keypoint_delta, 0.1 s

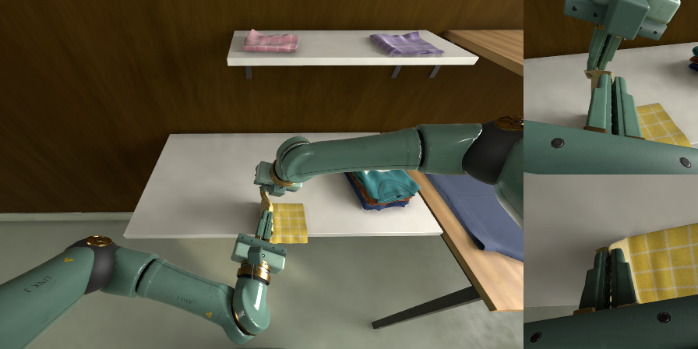R 13 473 377, -29 88 37, 95 31 0, 4. L 13 459 272, 21 1 98, 94 26 -20, 3. Base. Head 0 48. Camera 1346, 0 74 67, 100 0 0

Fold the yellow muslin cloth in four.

R508503500499498499490496499 L507502500495499502504499500 B500500500
